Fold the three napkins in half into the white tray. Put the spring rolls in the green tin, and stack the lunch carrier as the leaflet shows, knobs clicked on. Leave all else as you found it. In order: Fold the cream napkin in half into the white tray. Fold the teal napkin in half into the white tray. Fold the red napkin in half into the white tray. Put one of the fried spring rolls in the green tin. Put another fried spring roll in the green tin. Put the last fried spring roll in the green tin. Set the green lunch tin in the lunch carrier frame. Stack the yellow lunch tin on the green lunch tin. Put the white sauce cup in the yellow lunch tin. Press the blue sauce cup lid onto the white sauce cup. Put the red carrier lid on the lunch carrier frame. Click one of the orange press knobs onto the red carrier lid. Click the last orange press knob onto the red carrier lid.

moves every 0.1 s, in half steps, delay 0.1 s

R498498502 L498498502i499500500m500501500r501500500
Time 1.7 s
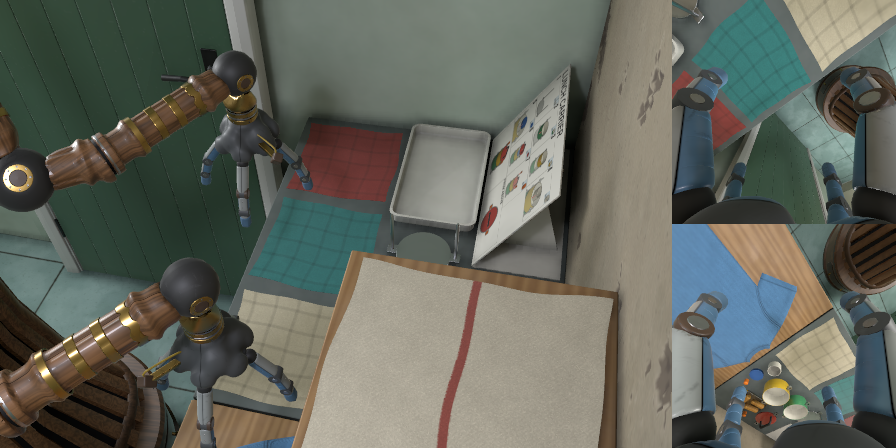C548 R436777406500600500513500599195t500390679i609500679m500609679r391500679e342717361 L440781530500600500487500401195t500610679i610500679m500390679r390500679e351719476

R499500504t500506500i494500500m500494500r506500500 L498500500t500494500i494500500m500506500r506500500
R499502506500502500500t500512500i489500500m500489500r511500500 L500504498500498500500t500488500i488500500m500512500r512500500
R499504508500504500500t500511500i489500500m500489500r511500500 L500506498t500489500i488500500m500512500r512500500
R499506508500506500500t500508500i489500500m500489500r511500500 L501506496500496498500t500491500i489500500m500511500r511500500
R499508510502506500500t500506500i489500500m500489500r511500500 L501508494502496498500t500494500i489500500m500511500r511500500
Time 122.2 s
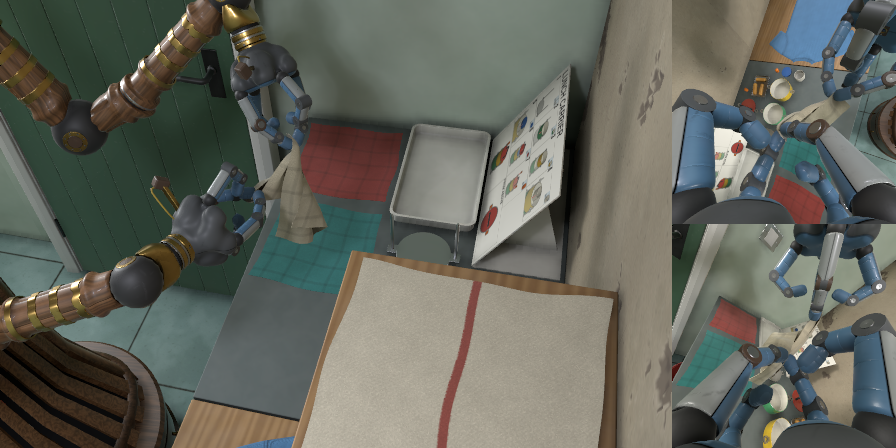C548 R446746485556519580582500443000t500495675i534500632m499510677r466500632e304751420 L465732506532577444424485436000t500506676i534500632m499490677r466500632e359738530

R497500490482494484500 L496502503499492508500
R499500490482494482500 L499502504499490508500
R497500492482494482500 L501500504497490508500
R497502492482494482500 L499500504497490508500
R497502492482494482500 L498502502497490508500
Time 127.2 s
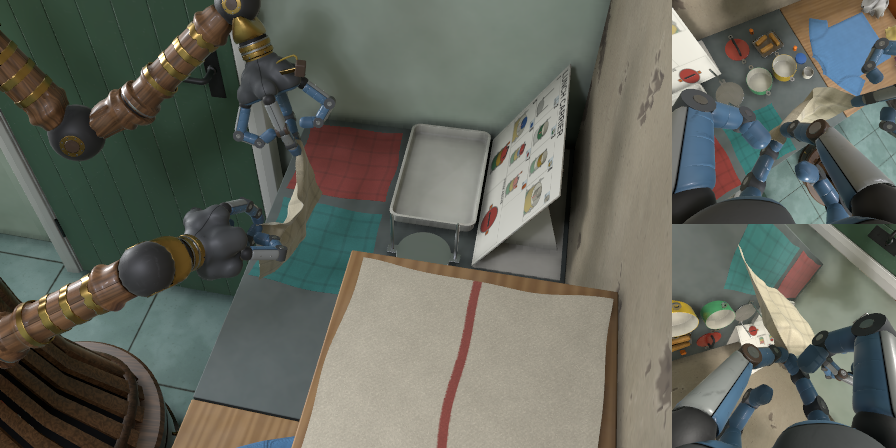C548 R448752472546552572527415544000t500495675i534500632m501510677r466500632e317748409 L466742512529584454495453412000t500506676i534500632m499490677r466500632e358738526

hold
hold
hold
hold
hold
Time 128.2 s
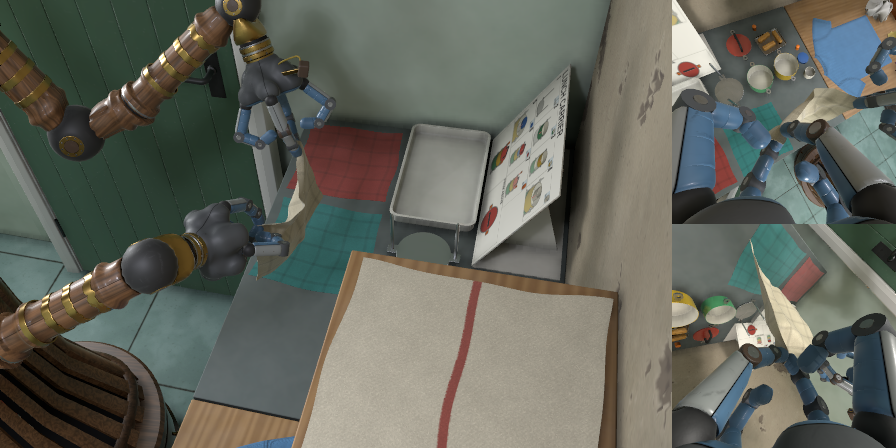C548 R449752472544555571518417554000t500495675i534500632m501510677r466500632e319747407 L466743513529584455502452412000t500506676i534500632m499490677r466500632e358738526

R501500496482480484500 L497506504499484506500
R502500498482480486500 L499506504499486506500
R502500500482480486500 L499506504499486506500
R500502500482480488500 L499506504499488506500
R502500500482480488500 L497506504499488504500
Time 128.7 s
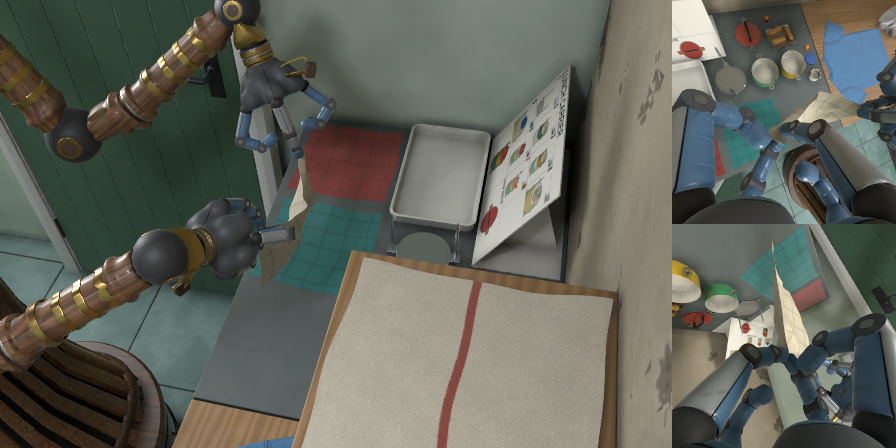C548 R450754471538562568495428569000t500496675i534500632m501510677r466500632e325744403 L466746514530585458517452414000t500506676i534500632m498490677r466500632e357738525

R502500500482480488500 L497506504499486504500
R500500500482480488500 L497506504499486506500
R500500500482480488500 L499506506499488506500
R502498500482480488500 L499506506499488504500
R502500500483478490500 L499506504499488504500
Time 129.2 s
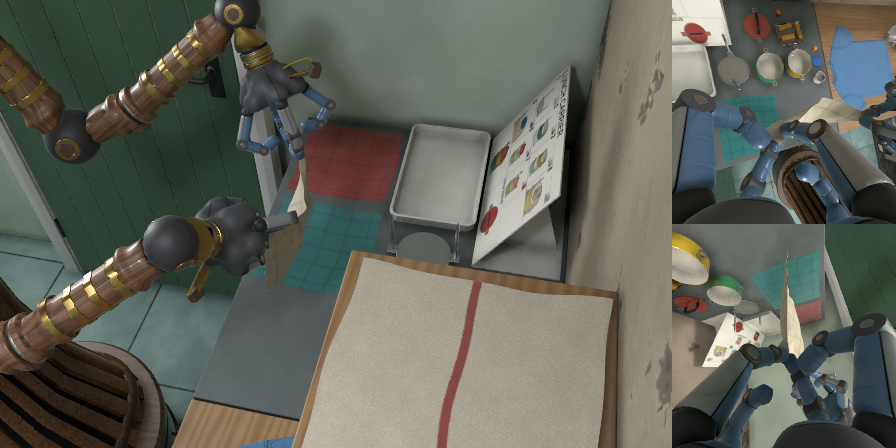C548 R451754471533569564473442577000t500496675i534500632m501510677r466500632e332741398 L466748515530586460530451418000t500506676i534500632m498490677r466500632e356738524

R502500500483478490500 L499506504501488504500
R502500500482480488500 L499506504501488504500
R500500500482480488500 L497504504499488504500
R500498500482480488500 L497504504499488504500
R500498500483482490500 L497504504499488504500
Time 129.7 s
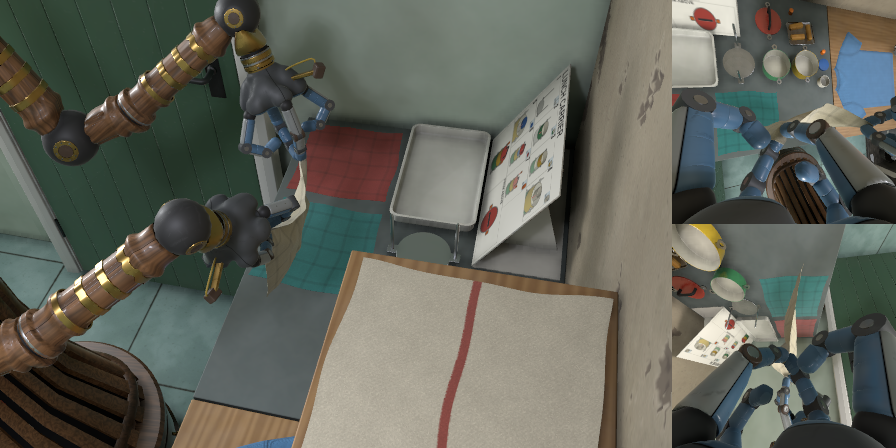C548 R451755471528577558452459578000t500496675i534500632m501510677r466500632e339736394 L467750517531587463541452422000t500506676i534500632m498490677r466500632e355739524

R500500502483482490500 L499506504499488506500
R500500502482480488500 L499506504501490504500
R500500500482480488500 L499504504501490504500
R500500500483482490500e528478484 L499504504499488504500
R500498502483482490500 L499504504499490504500
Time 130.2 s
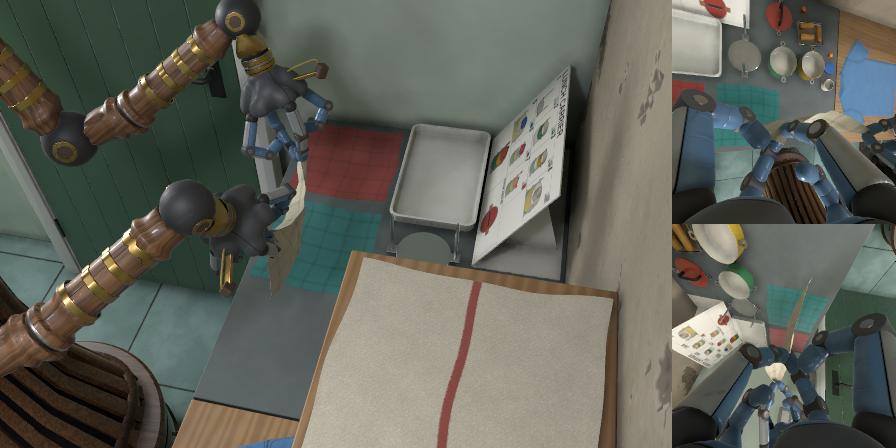C548 R452756471526583549435478572000t500496675i534500632m502510677r466500632e345732392 L467752518531589465552454428000t500506676i534500632m498490677r466500632e355739523

R500498502483482490500 L497504504501490504500
R500500502483480490500 L499504504500490502500
R500500500484482488500 L499504504500490502500
R498498500484482488500 L499504504501490504500
R498498500485482490500 L496502503501492504500
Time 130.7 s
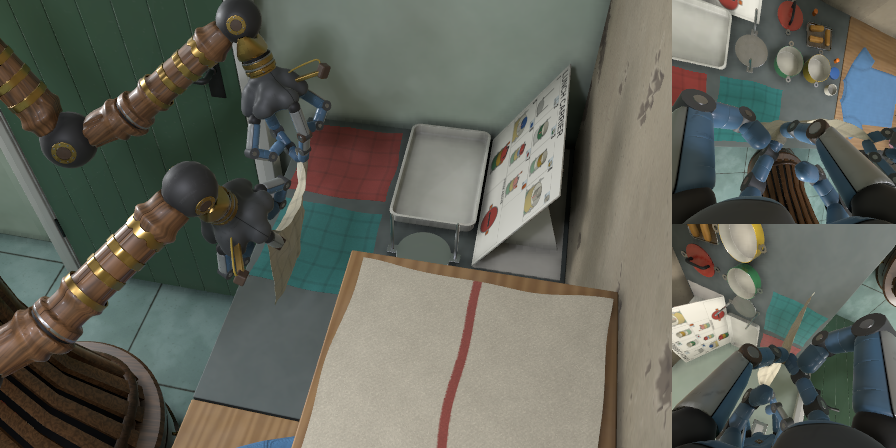C548 R453756470527587540421496562000t500496675i534500632m502510677r466500632e350728389 L467753519531589468560455434000t500506676i534500632m498490677r466500632e354739523

R500498502485484490500 L498502502500492502500
R500500502485484490500 L499504504500492502500
R500498500487484490500 L499504504498492502500
R498498502487484490500 L499502504500492502500
R498498500487484490500 L497502504500492502500
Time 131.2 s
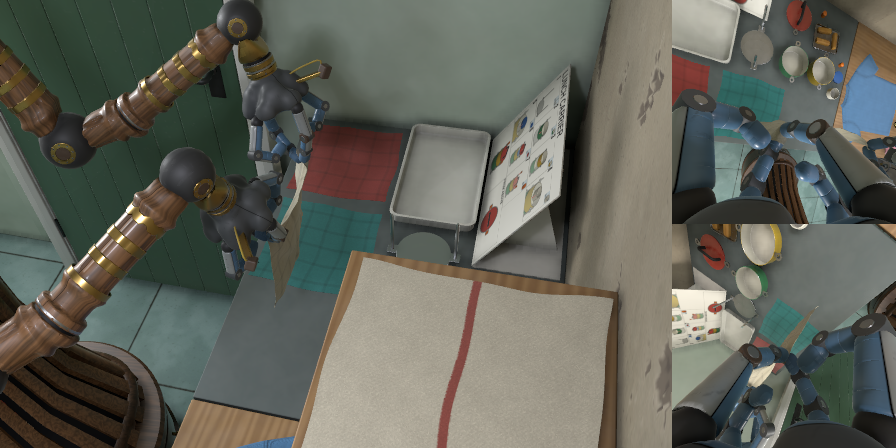C548 R454756470530590532413512548000t500496675i534500632m502510677r466500632e353725387 L467755520531590470566457439000t500506676i534500632m498490677r466500632e354739522

R498500502487484490500 L496502503500492502500
R498498502487486492500 L499502504500492502500
R498498502489486491500 L499502504500492502500
R500498500489486489500 L498502502500494502500
R498500500489486491500 L498502502500494502500
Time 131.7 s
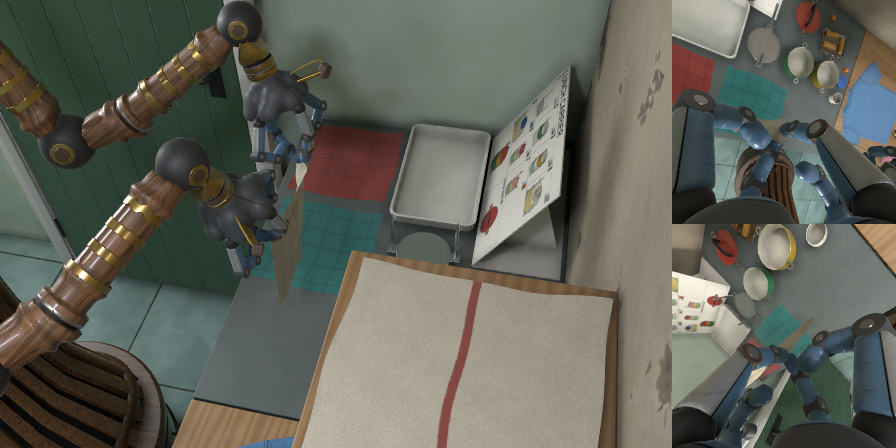C548 R454756471534590526409525532000t500496675i534500632m502510677r466500632e356722385 L467756521531591473572459444000t500506676i534500632m498490677r466500632e354739522

R498500500491488493500 L498500502500494502500
R498498500493494495500
hold
hold
hold
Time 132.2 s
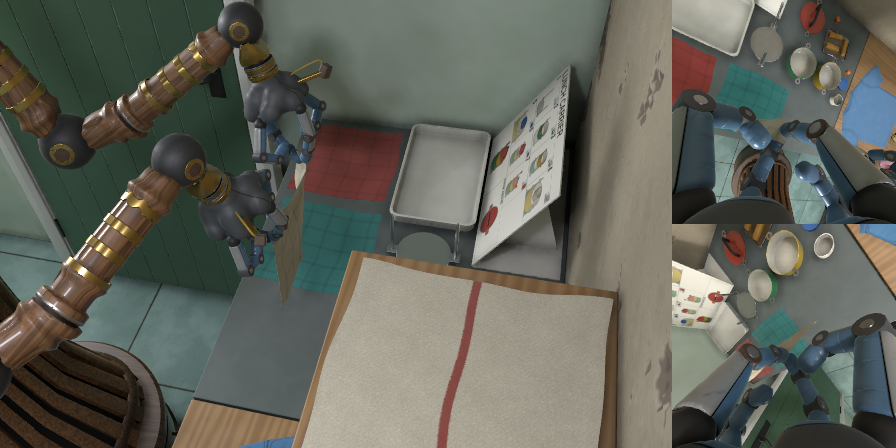C548 R454757471537590522408531524000t500496675i534500632m502510677r466500632e357721384 L467756521531591474574459446000t500506676i534500632m498490677r466500632e354739522

hold
hold
hold
hold
R497496504498498498500 L497496506504500497500
R495494511494494497500 L495494511505500495500
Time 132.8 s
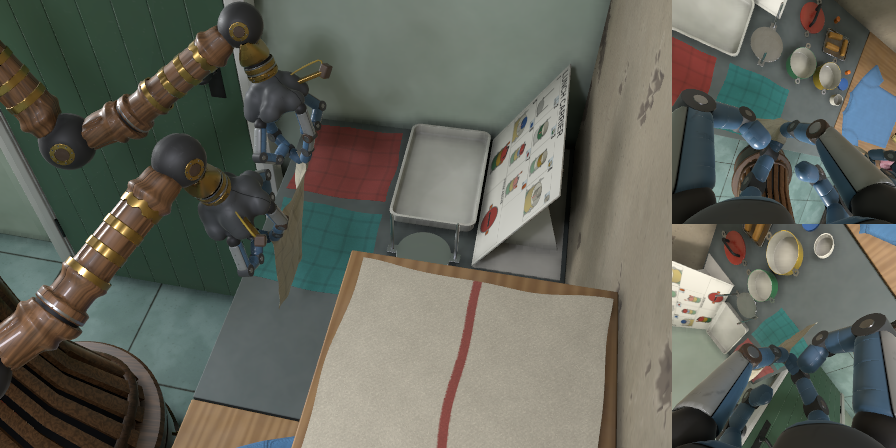C548 R454756471537590522408531524000t500496675i534500632m502510677r466500632e357721384 L467756522531591474574459446000t500506676i534500632m498490677r466500632e354739522

R494492515492492497500 L494492515507502495500
R494490519489492495500 L494490519509504495500
R495490525485490494500 L495490525511504492500
R494488529483488494500 L495488527511502492500
R494486531483486494500 L494486529513504492500
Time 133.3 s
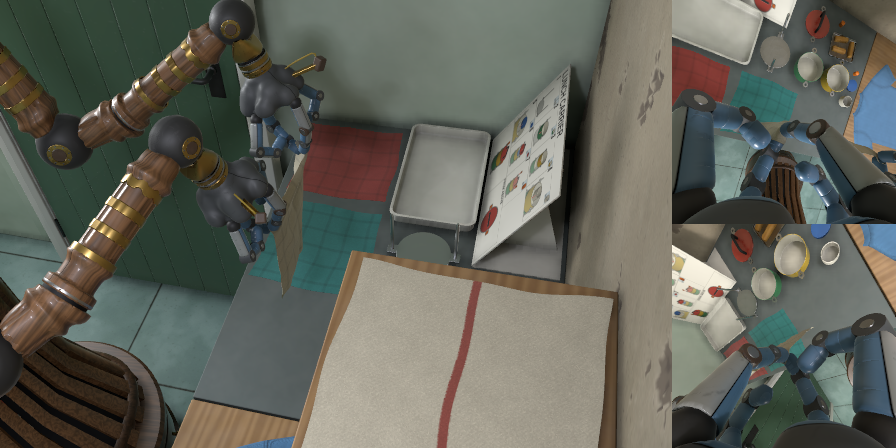C548 R454755476539591516408537513000t500496675i534500632m502510677r466500632e362718386 L467754527536591481570460440000t500506676i534500632m498490677r466500632e352740523

R492486533483486494500 L494486531515504490500
R492484533481486492500 L494486533515504490500
R492484533481484490500 L492486533517504490500
R494484533481484492500 L492486533517504490500
R492486533479486493500 L492486531515504490500
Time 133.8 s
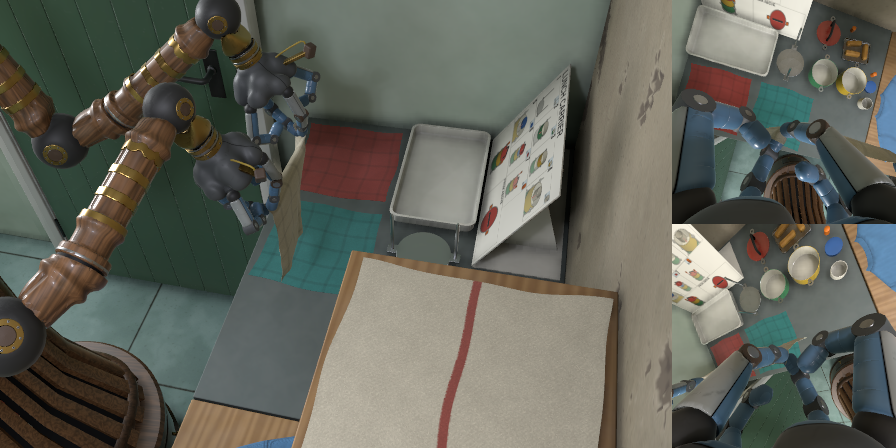C548 R453751485543590506410544492000t500496675i534500632m501510677r466500632e371711392 L466751536543590492563463432000t500506676i534500632m498490677r466500632e348742526

R492486533481486492500 L494484531515504490500
R492486531481484492500 L494486531515504490500
R494486529483486494500 L494488529515504490500
R493486527485488494500 L493488527515504492500
R493488523485490494500 L493488523511504492500
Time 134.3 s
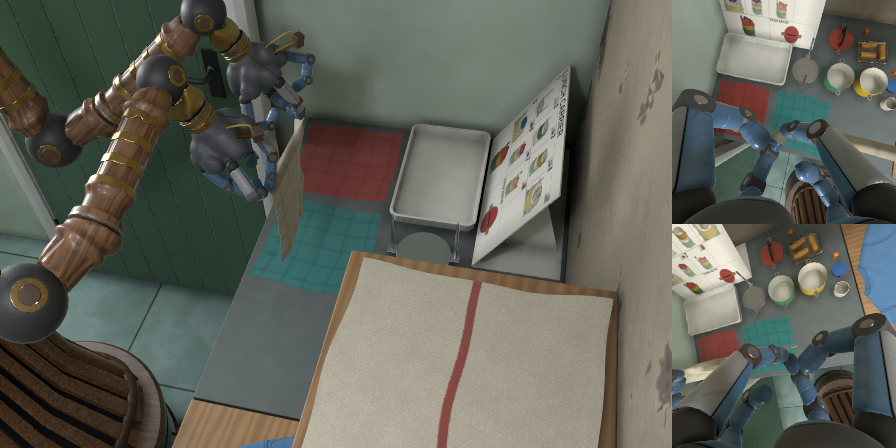C548 R452747494549587497416546473000t500496675i534500632m501511677r466500632e379703400 L465747545551586502557467425000t500506676i534500632m499490677r466500632e343745529

R494490519487490496500 L494490519509502493500
R494492515490492497500 L496492515509502495500
R495494509494496497500 L497494510508500497500
R496496503498498498500 L497496504504500497500
hold
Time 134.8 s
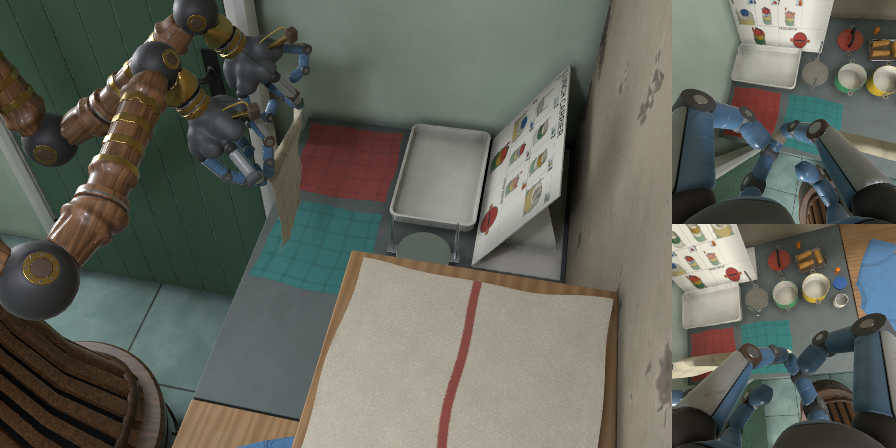C548 R451745499553585492420546462000t500496675i534500632m501511678r466500632e383698406 L465745550555583507554471421000t500506676i534500632m499490677r466500632e341746531

hold
R496500497500500500500
hold
hold
B503503500
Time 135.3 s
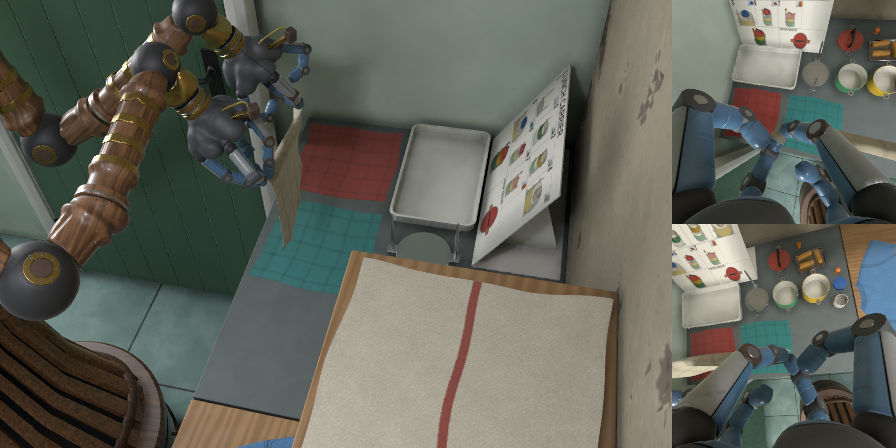C548 R451745499553585492420546462000t500495675i534500632m501511678r466500632e383698406 L464745550555583507554471421000t500506676i534500632m499490677r466500632e340746531

B510509500
B517515500
B523521500
R504502503 B528527500
B534531499
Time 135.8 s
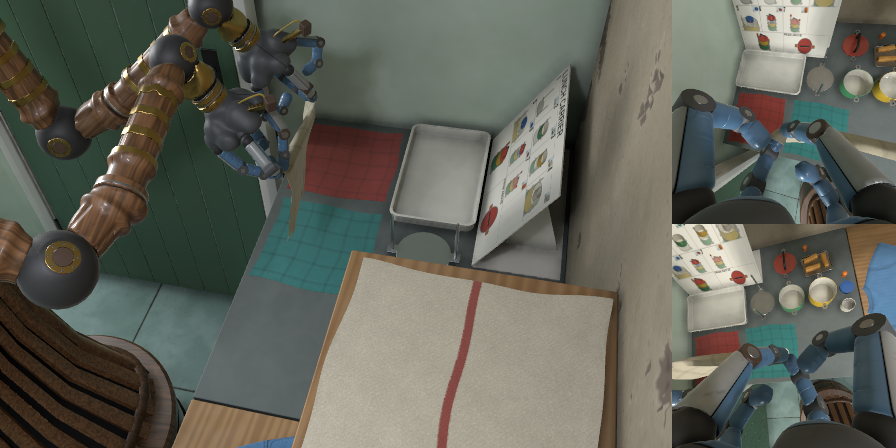C548 R460745504553585492420547462000t500495675i534500632m501511678r466500632e391698411 L473745555556583507554471421000t500506676i534500632m499490677r466500632e348746536

B538535499
B540538500
B542539500
B543540500
B543540500
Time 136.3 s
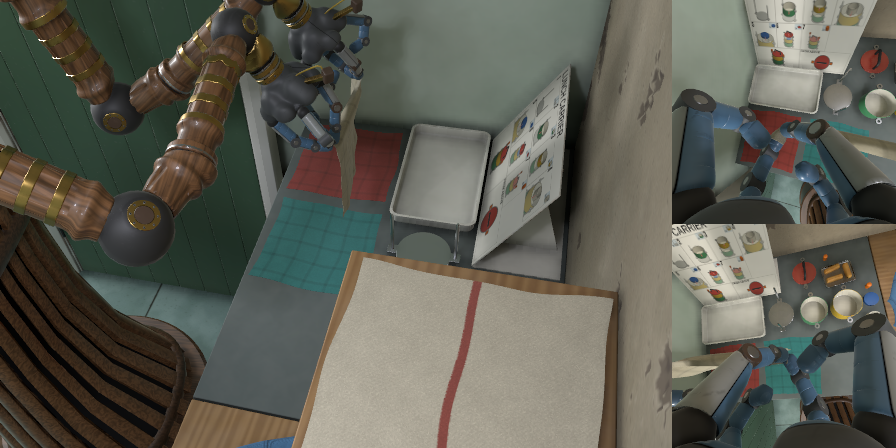C548 R485745522553585492420546462000t500495675i534500632m501511678r466500632e414698427 L498745573556583507554471421000t500506676i534500632m499490677r466500632e371746552

B542539499
B540537499
B537534500
B533529500
B527525500
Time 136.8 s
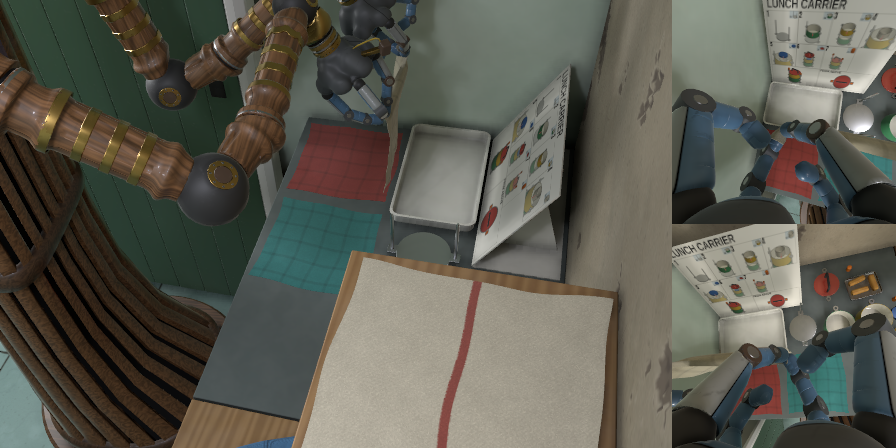C548 R510746539553585492420546462000t500495675i534500632m501511678r466500632e439698444 L523746590555583507554471421000t500506676i534500632m499490677r466500632e396746570

B521520500
B515514500
B508507500
hold
hold
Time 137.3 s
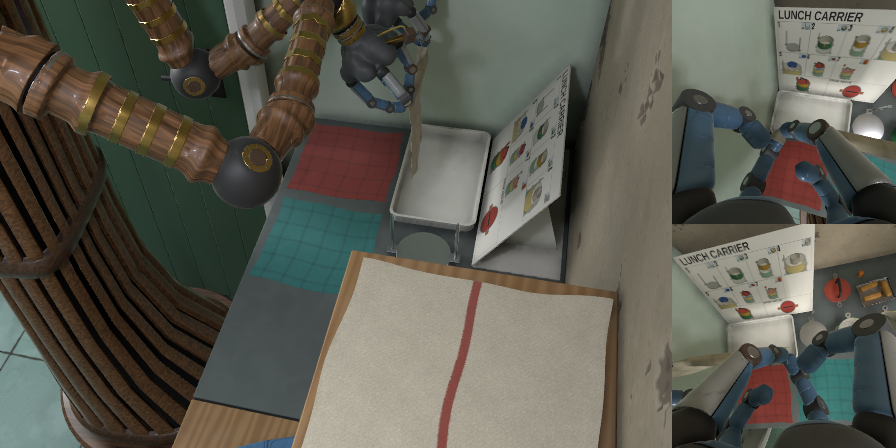C548 R519746546552585492420546462000t500495675i534500632m501511678r466500632e451699452 L533746597555583507554471421000t500506676i534500632m499490677r466500632e408746578

hold
hold
hold
hold
hold
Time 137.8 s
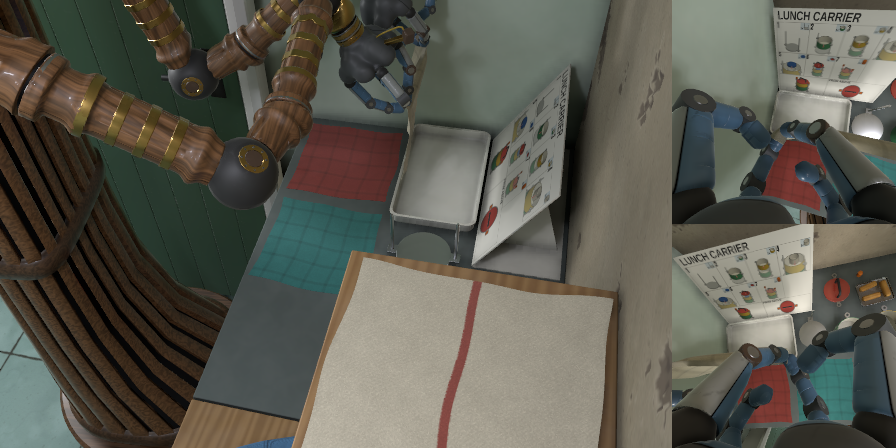C548 R519745545553585492420546462000t500495675i534500632m501511678r466500632e451698452 L532745596555583507554471421000t500506676i534500632m499490677r466500632e408746578

hold
L496496499
hold
L498498498
hold
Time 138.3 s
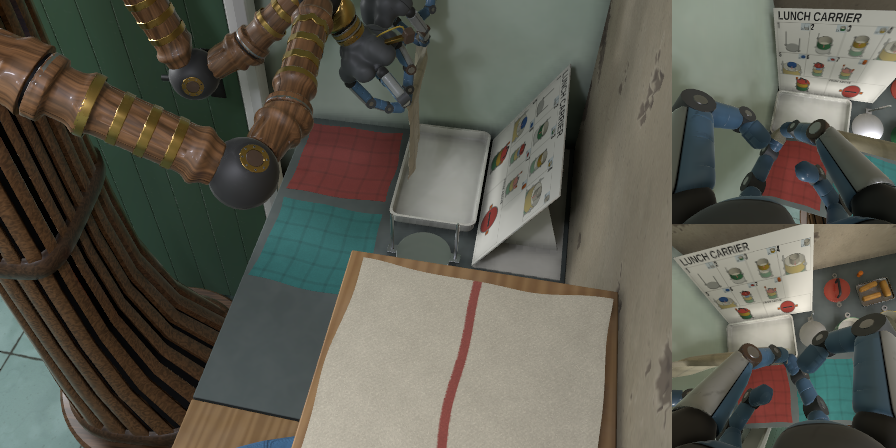C548 R519745545553585492420546462000t500495675i534500632m501511678r466500632e451698452 L532745596556583507554471421000t500506676i534500632m499490677r466500632e408746578

hold
hold
hold
hold
hold
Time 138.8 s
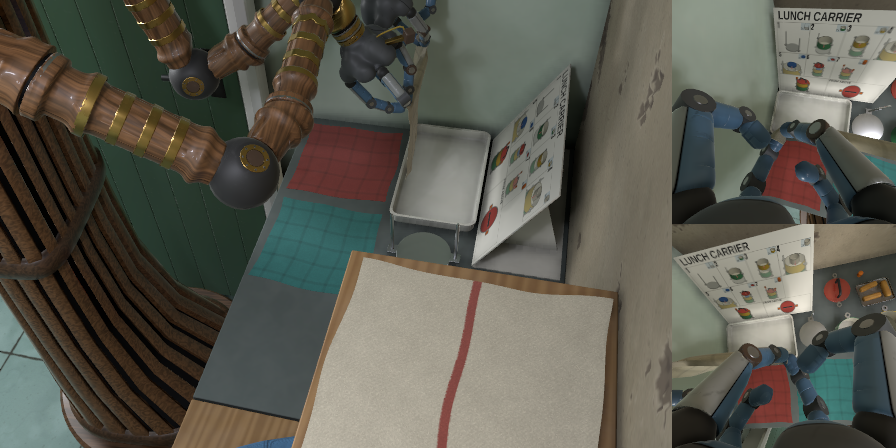C548 R519745545553585492420546462000t500495675i534500632m501511678r466500632e451698452 L532745596555583507554471421000t500506676i534500632m499490677r466500632e408746578

R498498498
hold
R498502498 L498502498
R496514499e500516500 L498514498e506514497
R496530497e500534500 L496530499e506532497
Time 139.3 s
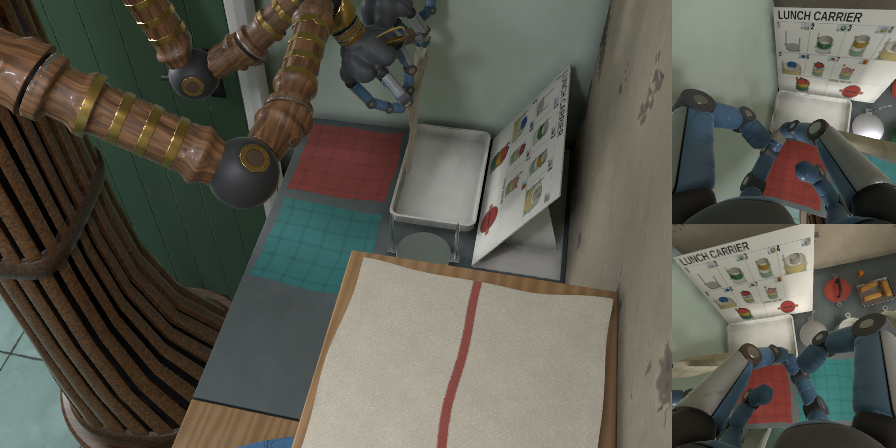C548 R519746546553585492420546462000t500496675i534500632m501511678r466500632e451698453 L532746596555583507554471421000t500506676i534500632m499490677r466500632e408746578

R497544496e500544500 L498544498e504542499
R500550498e498544500 L498550498e500542500
R498546498e498542500 L498546500e500540500
R496538497e500540500 L498538500e504538499
R496536497e500538500 L498536498e506538497
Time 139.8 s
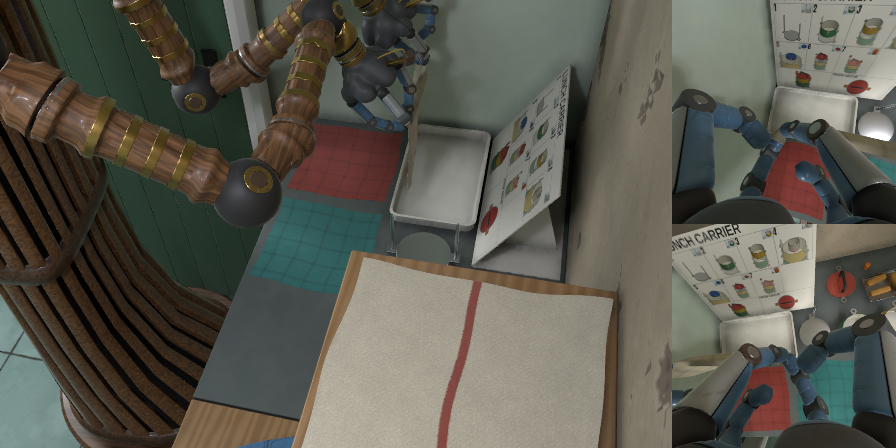C548 R519759546553585492420546462000t500495675i534500632m501511678r466500632e450710453 L532759596555583507554471421000t500506676i534500632m499490677r466500632e407757578

R496536497e502538500 L496534499e508538497
R498524498e504534501 L498522498e513536494
R498508498 L498508498
hold
hold
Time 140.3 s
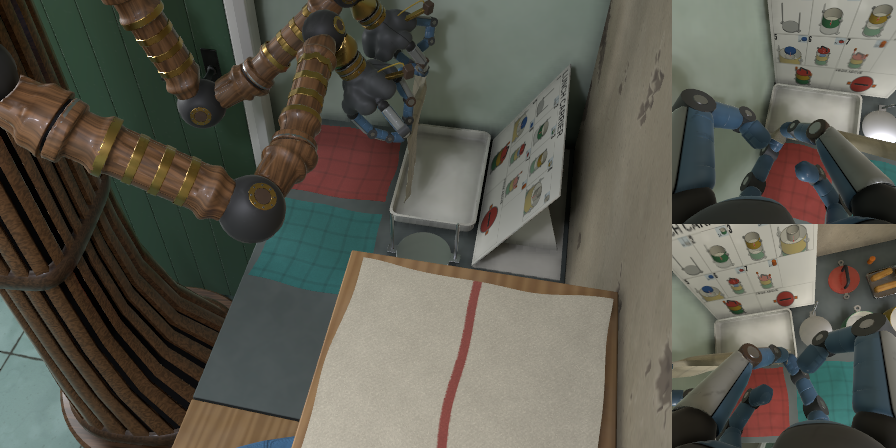C548 R519765545553585492420546462000t500496675i534500632m501511678r466500632e451719453 L532765596556583507554471421000t500506676i534500632m499490677r466500632e408766578

hold
hold
hold
R503500508500500502500 L503498510500500502500
R506498517501500506500 L507498519501500506500
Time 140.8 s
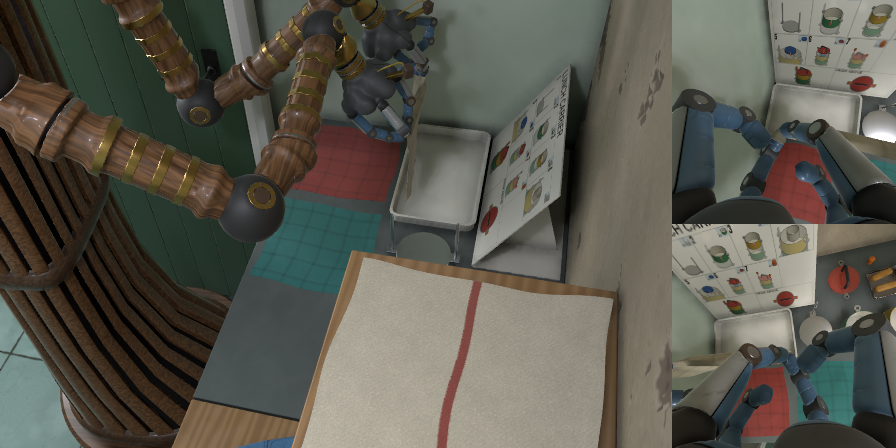C548 R519765546552585492420546462000t500496675i534500632m501511678r466500632e451718453 L532765596555583507554471421000t500506676i534500632m499490677r466500632e408766578

R507498521501500506500 L509498525503500506500
R507498523503500506500 L510498527503500506500
R507498521503500506500 L507498523503498506500
R504500518501498506500 L506498517503498506500
R503502508501500506500 L503500510501500506500
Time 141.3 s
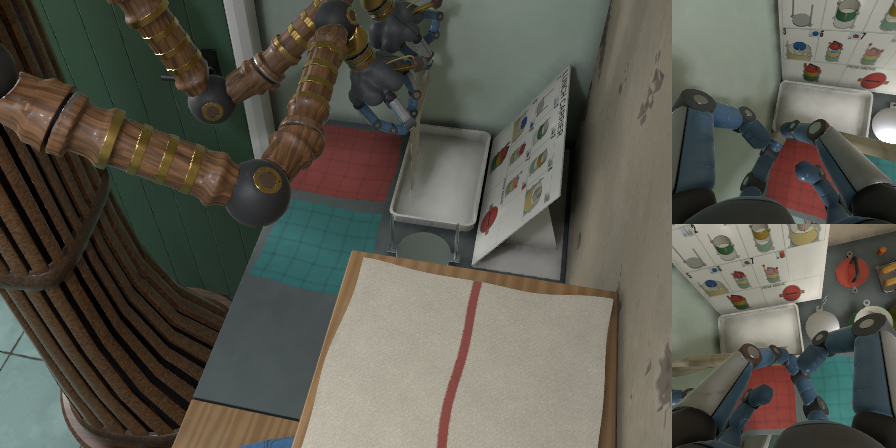C548 R522766552547588493417542463000t500496675i534500632m501512678r466500632e453716459 L535766603550586509556475421000t500506676i534500632m499490677r466500632e414763577

R500506502503500506500 L501508504501500506500
R498518498503500506500 L498518500503500506500
R499530496501500504500 L498528498503500504500
R499534496500500502500 L500534498
R499532496500500502500 L502532498500500502500
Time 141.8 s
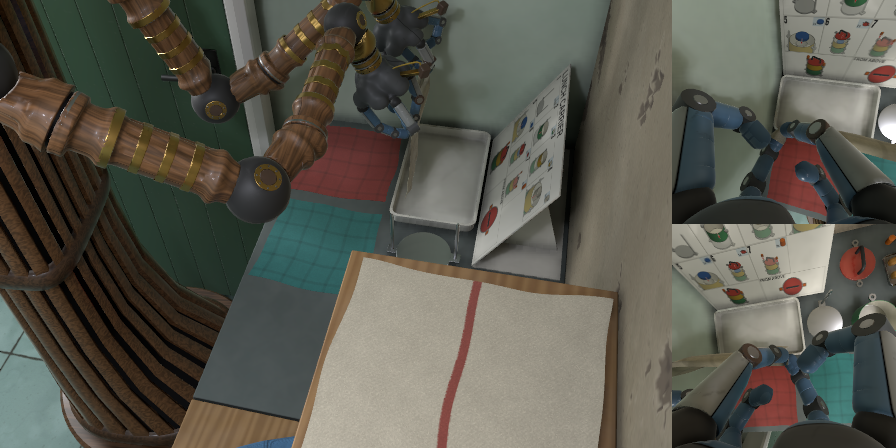C548 R522771553543590494415538463000t500496675i534500632m501512678r466500632e453717461 L536771604546588509556479420000t500506676i534500632m499490677r466500632e416763577

R509528493 L510526497
R521524491 L521522493
R527522488 L527520490
R529522488 L527520490
R527524488 L527522490
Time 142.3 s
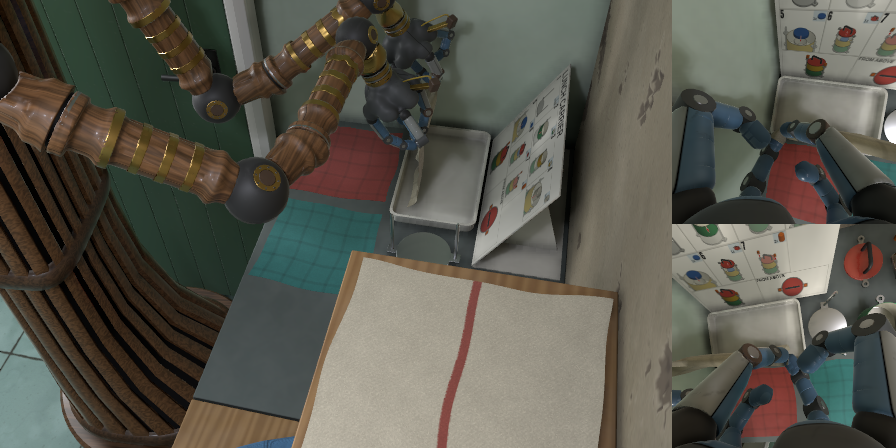C548 R528779552542591494415537463000t500496675i534500632m501512678r466500632e452718462 L541779603545589509557480420000t500506676i534500632m499490677r466500632e417762577

R523524491 L523522491
R521524491 L521522493
R523524491 L523522493
R523524491 L523522493
R523524489 L523524493
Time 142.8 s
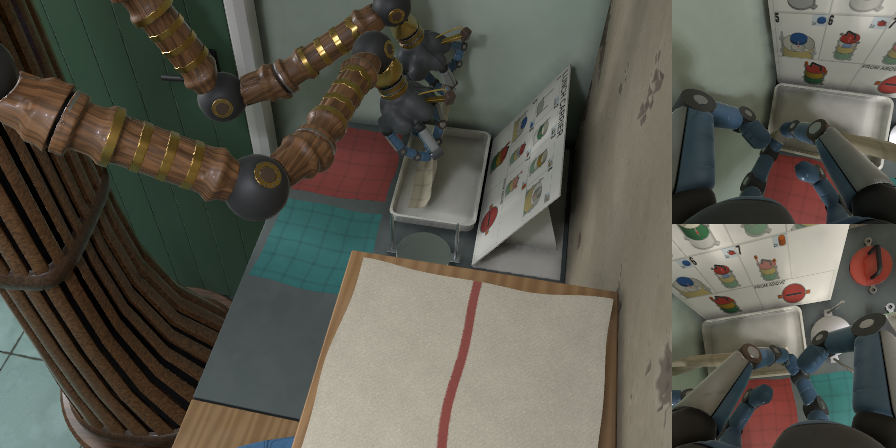C548 R535786550542591494415537463000t500496675i534500632m501512678r466500632e452719464 L548786601545589509557480420000t500506676i534500632m499490677r466500632e420761576

R523524489 L521524493
R523522491 L521522493
R521522491 L521520493
R521522491 L521520493
R519522489 L519520491
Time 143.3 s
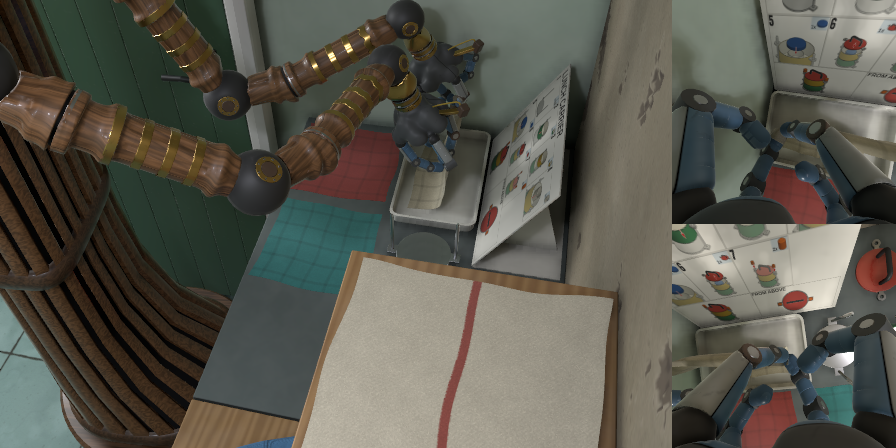C548 R542793548542591494415537463000t500496675i534500632m501512678r466500632e452719467 L555793599545589509557480420000t500506676i534500632m499490677r466500632e424759575

R519520489 L519520491
R519518491 L519518493
R517518492 L517516494
R515518492 L515516494
R515516492 L513516494
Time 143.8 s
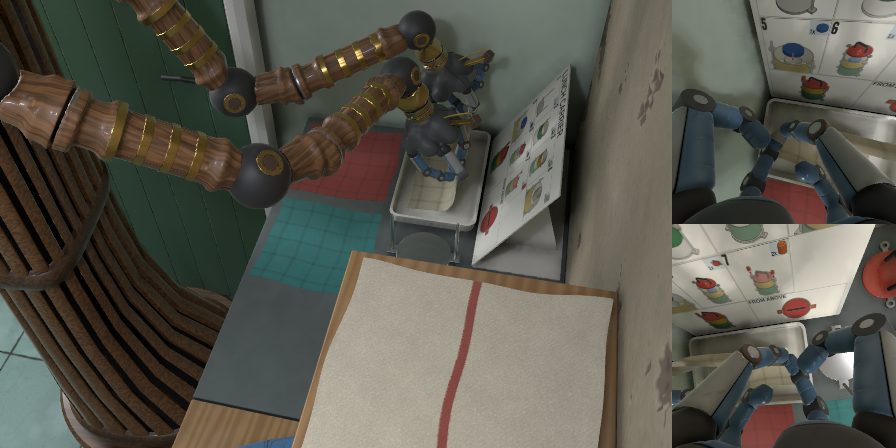C548 R548799546542591494415537463000t500496675i534500632m501512678r466500632e452718471 L561799598545589509557480420000t500506676i534500632m499490677r466500632e428757574

R513514492 L513512494
R511512492 L513512494
R511512494 L511510494
R509510493 L510508497
R503504496 L504504497
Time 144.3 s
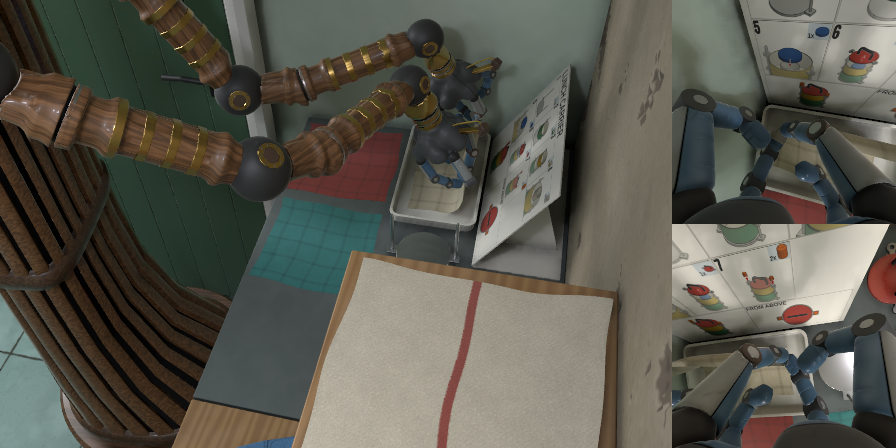C548 R552803545542591494415537463000t500496675i534500632m501512678r466500632e452718474 L566803596545589509557480420000t500506676i534500632m499490677r466500632e431755574

hold
R496498497
hold
hold
hold
R492500501502500500500 L494502503504498499500
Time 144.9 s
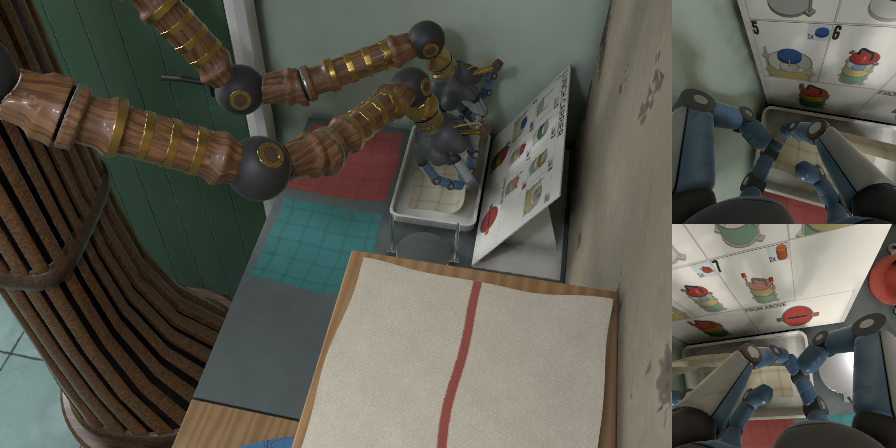C548 R553804545542591494415537463000t500496675i534500632m501512678r466500632e452718475 L566803596545589509557479420000t500506676i534500632m499490677r466500632e431755574

R486504504504498501500 L488504504504498501500
R482506502504498503500 L486506504504498501500
R480506503 L485506506506498501500
R478508505504498501500 L483508506506498503500
R476510505506498503500 L483508506506498503500
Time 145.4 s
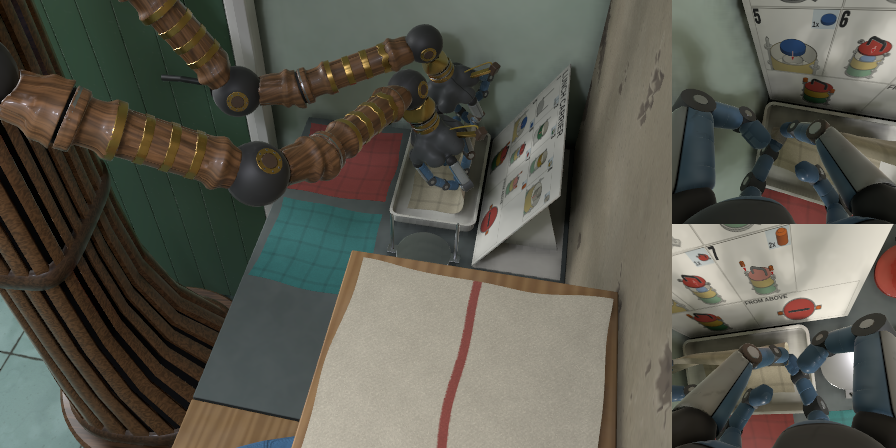C548 R550805547541591497415537463000t500496675i534500632m501512678r466500632e451720473 L564805598544589513558483420000t500506676i534500632m499490677r466500632e429756574

R476512503504498503500 L481512507506498503500
R474514505504498503500 L479514507506498503500
R474514505504498503500 L479514507506496503500
R474514505504500503500 L479516507506496503500
R473516506504500503500 L477516507506498503500
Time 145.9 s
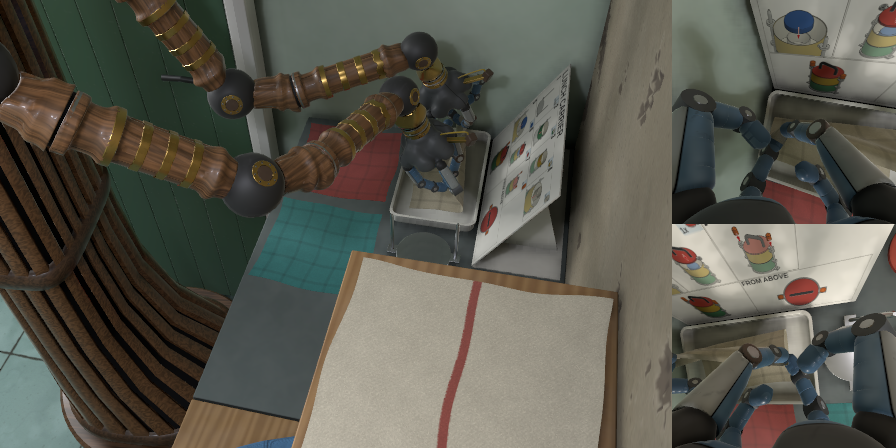C548 R544809549538592502414536463000t500496675i534500632m500512678r466500632e449724470 L559809600541589519560489421000t500506676i534500632m499490677r466500632e426757574

R473518506504498503500 L477518507506498503500
R472518504504498503500 L477518509506498503500
R472520504505498505500 L477518509506498503500
R474520503505500505500 L479518507504498503500
R476518503503500504500 L481520507504498503500
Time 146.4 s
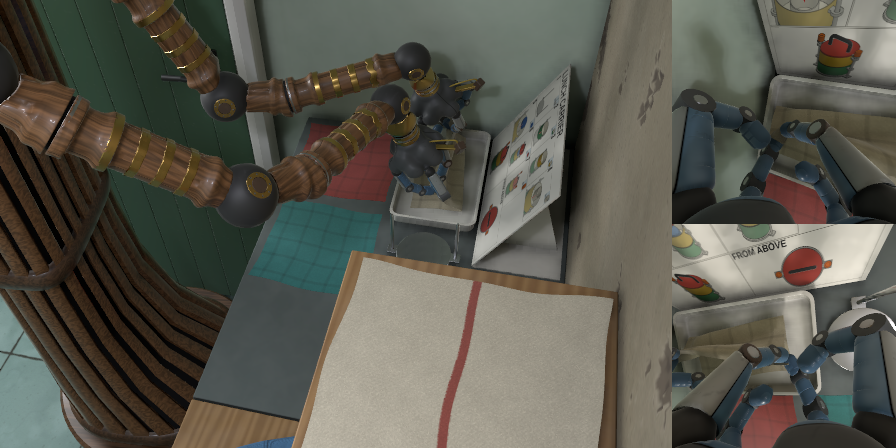C548 R537815552535594507413535464000t500496675i534500632m499511678r466500632e446728469 L553814602538589524561495421000t500506676i534500632m499490677r466500632e422760575

R478520503501500504500 L481522507504500503500
R478520503501500506500 L481520507504500503500
R480520503503500506500 L483520506503500506500
R482518500503500504500 L484518504503500506500
R484518500501500504500 L486518504503498504500
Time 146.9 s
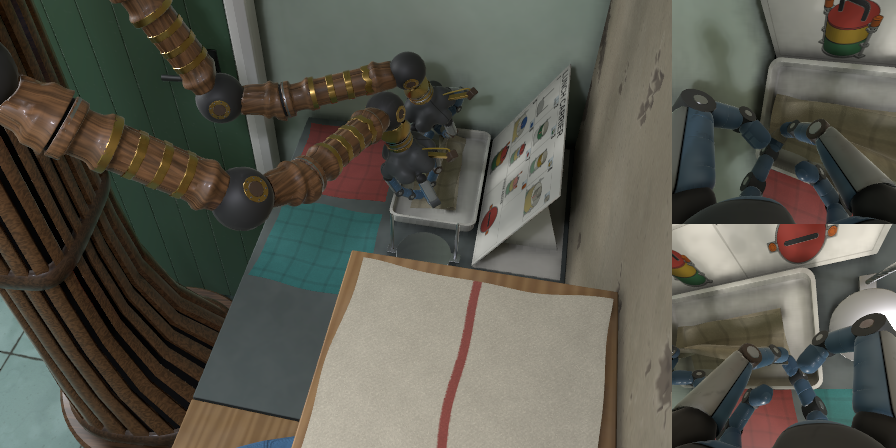C548 R531820553531595508412532465000t500495675i534500632m497511678r466500632e444731469 L548820604534590527562500421000t500506676i534500632m499490677r466500632e419761576

R486516500501500504500 L486516504503498504500
R488514500501500504500 L488514504
R490510499 L490512503502500502500
R492506499500500502500
hold
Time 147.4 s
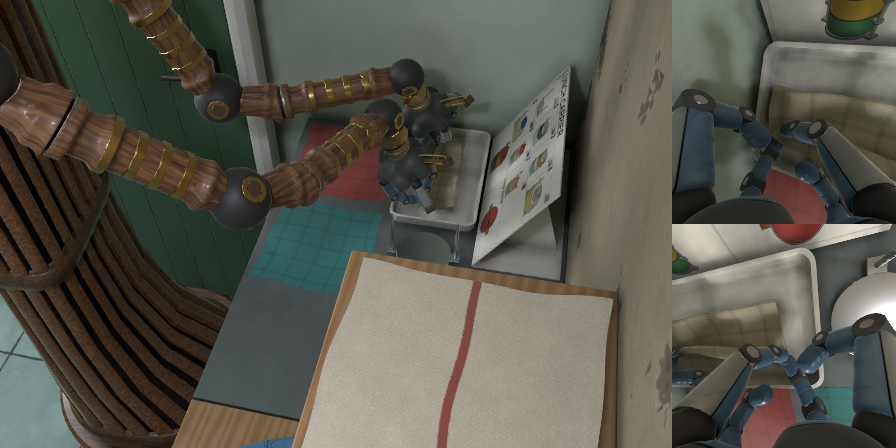C548 R528825554528596509411529465000t500495675i534500632m497511678r466500632e442732471 L545825605531590529562503422000t500506676i534500632m499490677r466500632e418762576

L498498500
hold
hold
R494498497501500504500 L492498503501500504500
R490498497501500506500 L486498504501500508500
R486498500503500508500 L480498505503500510500
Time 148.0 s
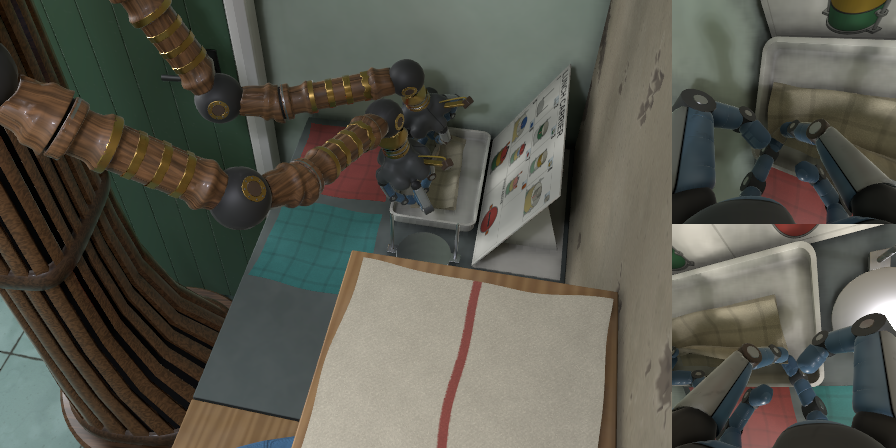C548 R527826554525596509410527465000t500495675i534500632m497511678r466500632e442732471 L544825605529591529562505421000t500506676i534500632m499490677r466500632e419761576

R482498500504500512500 L478498505503498510500
R484498500502500512500 L480498505503498510500
R488498500501498508500 L484498504503500508500
R492498499
R496498497500500502500 L496498501
